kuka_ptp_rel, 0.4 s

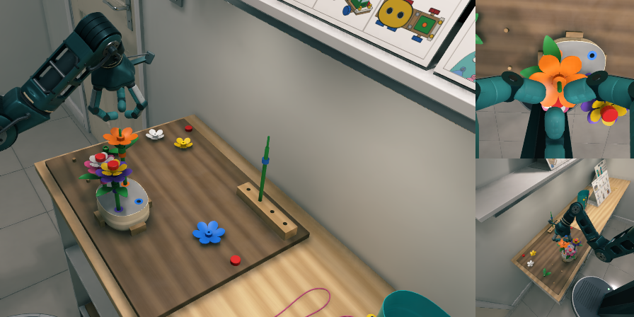R joints 11 10 122 42 -109 126, 440 0 1069, 10 0 -100, -44 -90 -4, 19, tips 0 -18 136, 16 9 136, -15 9 136. Torso joints 840. Base. Camera 119 -850 1634, 49 62 -61, 82 -58 7

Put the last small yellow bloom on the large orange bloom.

PTP_REL {A1 0.52, A2 -7.34, A3 3.02, A4 5.29, A5 7.86, A6 -33.56}
